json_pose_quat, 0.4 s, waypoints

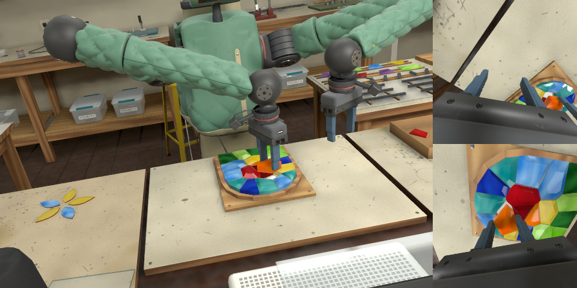R 670 25 871, 0 0 -100, -94 -35 0, 43. L 650 233 911, -1 0 -100, 48 -88 0, 70. Camera 1546 -165 1371, -90 6 -43, 13 98 -13
{"right": {"position": [0.670, 0.025, 0.871], "rotation": [0.001, 0.822, -0.569, -0.001], "gripper": 0.043}, "left": {"position": [0.650, 0.233, 0.911], "rotation": [0.001, 0.969, 0.246, -0.003], "gripper": 0.070}}

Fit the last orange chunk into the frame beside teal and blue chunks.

{"right": {"position": [0.669, 0.023, 0.872], "gripper": 0.034}, "left": {"position": [0.650, 0.230, 0.912], "rotation": [0.001, 0.969, 0.245, -0.003]}}
